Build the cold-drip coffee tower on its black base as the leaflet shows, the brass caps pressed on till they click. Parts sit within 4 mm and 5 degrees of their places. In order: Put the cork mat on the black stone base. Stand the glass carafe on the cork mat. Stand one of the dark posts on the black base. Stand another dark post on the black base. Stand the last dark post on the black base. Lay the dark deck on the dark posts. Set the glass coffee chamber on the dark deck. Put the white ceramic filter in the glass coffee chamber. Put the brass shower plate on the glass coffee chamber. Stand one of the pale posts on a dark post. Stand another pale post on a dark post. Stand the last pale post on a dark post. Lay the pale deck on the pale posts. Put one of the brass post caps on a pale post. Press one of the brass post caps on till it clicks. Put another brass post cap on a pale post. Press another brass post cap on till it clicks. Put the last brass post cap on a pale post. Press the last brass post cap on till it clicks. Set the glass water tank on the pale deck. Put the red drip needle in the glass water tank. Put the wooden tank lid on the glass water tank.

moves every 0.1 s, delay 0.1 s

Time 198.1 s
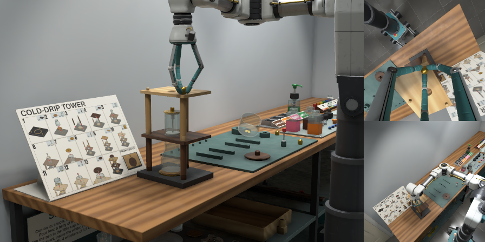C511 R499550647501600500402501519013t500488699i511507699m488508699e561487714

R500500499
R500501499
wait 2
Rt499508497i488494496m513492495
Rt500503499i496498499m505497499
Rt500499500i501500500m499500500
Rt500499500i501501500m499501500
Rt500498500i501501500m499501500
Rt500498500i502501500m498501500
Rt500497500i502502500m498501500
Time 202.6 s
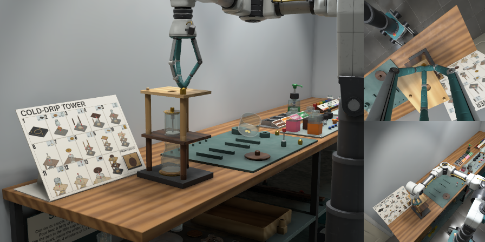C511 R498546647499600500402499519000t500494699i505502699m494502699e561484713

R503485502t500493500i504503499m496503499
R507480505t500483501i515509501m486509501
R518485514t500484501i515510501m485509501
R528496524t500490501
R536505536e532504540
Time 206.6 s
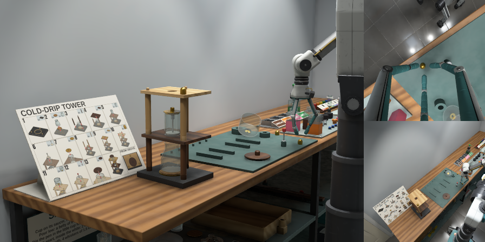C511 R623613779501600499402501519033t500477700i520512699m480511699e685479747

hold
hold
hold
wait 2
R500497498
hold
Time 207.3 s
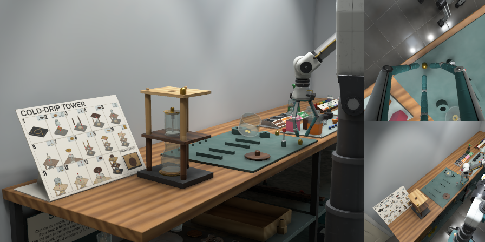C511 R624614780501600500402501519034t500477700i520512699m480511699e685480747

hold
hold
R500508499500500501500
R500518499
R501524499
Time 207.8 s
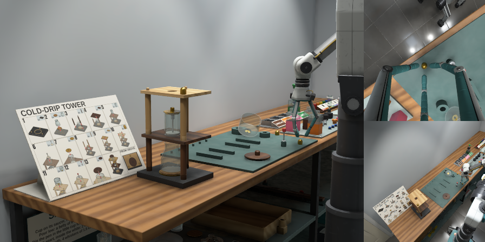C511 R624616780500600500402500519034t500477700i520512699m480511699e685480747

R500522499
R500514499
hold
R501500498
hold
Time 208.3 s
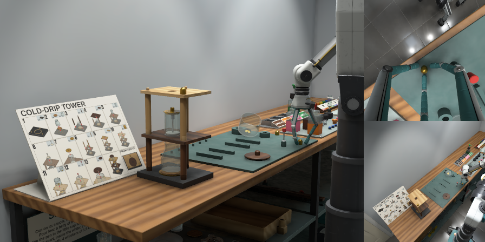C511 R624623780500600500402500519034t500477700i520512699m480511699e681484749

hold
Rt500503500i498498500m502499500
Rt500505500i496497500m504498500
Rt500505500
Rt500505500i496498500m504498500
Rt500505500i496498500m504498500
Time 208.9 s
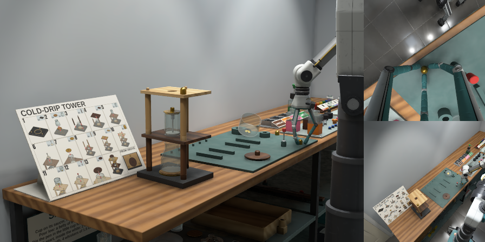C511 R624623780500600500402500519025t500481700i517509699m483510699e681484749

Rt500505500i496498500
Rt500505500i496498500m504498500
Rt500501500i496497500m499500500
Rt500504498i495497498m504497498
Rt500509496i489493495m511493495
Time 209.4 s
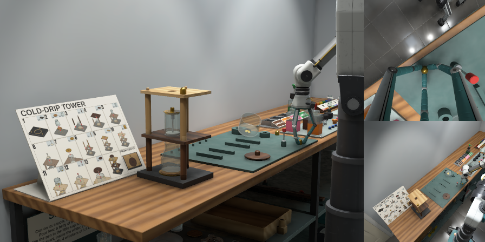C511 R624623780500600500402500519017t500486700i513508700m486508700e681484749

R500497499t500511496i489493495m513493495
R500491498
R500483498t500509497
R501479498
R501479499
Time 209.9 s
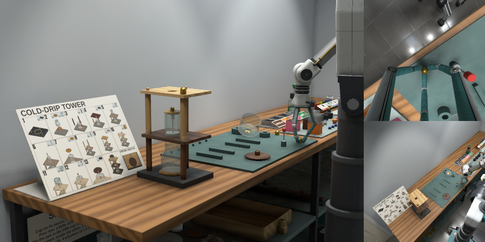C511 R624621780500600500402500519014t500488699i512507699m487508699e682483748

R500485499
hold
hold
hold
R494486494
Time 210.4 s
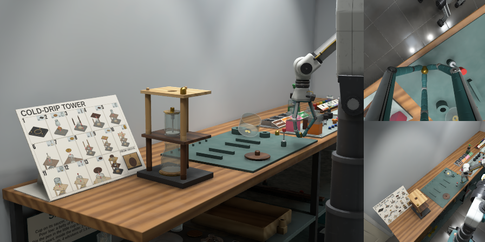C511 R624616780500600500402500519014t500488699i512507699m487508699e684480747

R487474489
R480464484
R478463482
R479470484
R480478484
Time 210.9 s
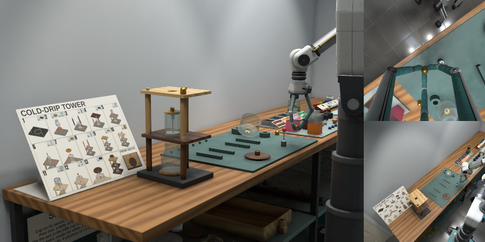C511 R618605776500600500402500519014t500488699i512507699m487508699e687478746

R475482480i487492495m513494496
R466480475t500510497i486491494m514493495
R457478469t500511497i485491494m515492495
R452476465
R449475463t500511496
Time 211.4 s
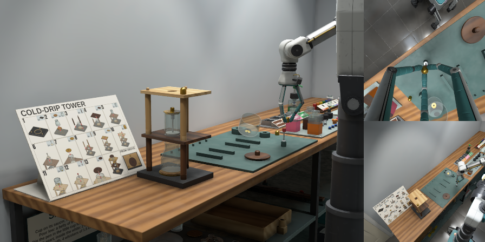C511 R605596767500600500402500519014t500488699i512507699m488508699e684479748

R449474462i484491493
R448473462
R449474462
R448474462
R449474463e455515509
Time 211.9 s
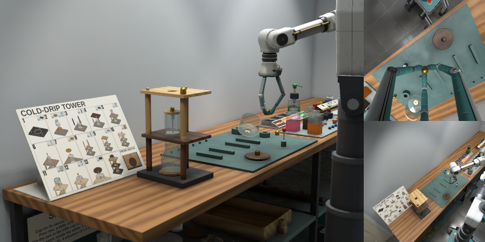C511 R581585751500600500402500519014t500488699i511507699m487508699e670487753

R449473463e453511508
R449474462
R449474462
R449474462
R449474463
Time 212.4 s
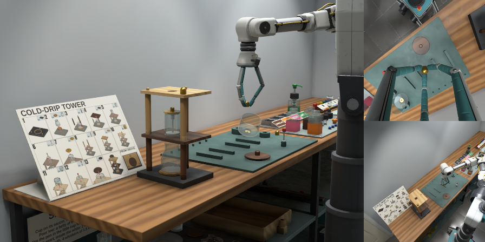C511 R558574734500600500402500519014t500488699i511507699m487508699e646494756

R449474462
R449474462e442499492
R449473462e440497488
R449473462
R449474462
